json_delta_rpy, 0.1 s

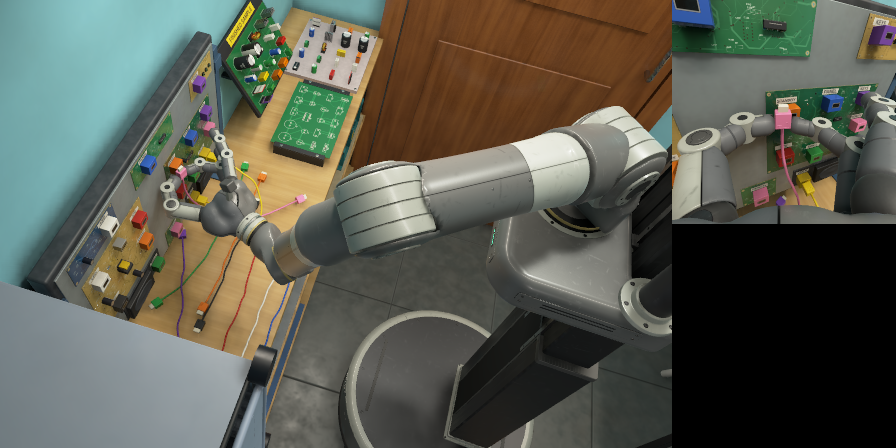R 747 66 1077, 94 -34 2, -34 -94 0, 14, tips 0 -22 158, 30 101 173, 0 16 160, -30 107 170. Base. Camera 341 651 1946, 8 -56 -83, -94 -31 11

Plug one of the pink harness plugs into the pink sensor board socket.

{"arm": {"position": {"x": -0.4, "y": 0.1, "z": 0.0}, "grip": 0.00}}
